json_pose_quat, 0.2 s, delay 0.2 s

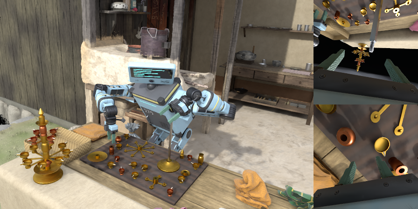R 536 7 69, 0 0 -100, 22 97 0, 54. L 465 408 343, 74 -34 -58, 41 91 0, 110. Base. Camera 1494 1248 900, -70 -62 -34, -67 74 5
{"right": {"position": [0.536, 0.007, 0.069], "rotation": [0.001, -0.113, -0.994, -0.001], "gripper": 0.054}, "left": {"position": [0.465, 0.408, 0.343], "rotation": [0.450, 0.187, 0.867, -0.099], "gripper": 0.110}, "base": [0.000, 0.000, 0.000]}

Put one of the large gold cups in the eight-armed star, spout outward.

{"right": {"position": [0.531, 0.022, 0.080], "rotation": [0.002, -0.097, -0.995, 0.000]}, "left": {"position": [0.464, 0.408, 0.343], "rotation": [0.450, 0.187, 0.868, -0.098]}}
